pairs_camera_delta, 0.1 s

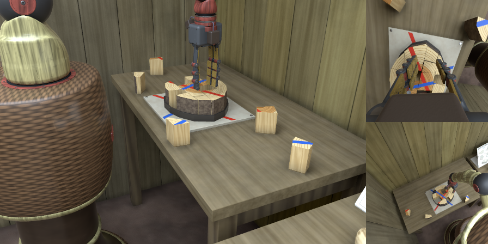R 68 -128 1077, 1 89 45, -81 27 -52, 49. Base. Camera 497, -1 -90 -44

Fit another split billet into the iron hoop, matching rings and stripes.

position x=-25 y=+23 z=-43 rotation rx=-0.6 ry=-10.2 rz=-5.3 | base forward=+0 left=+0 turn_left=+0.0
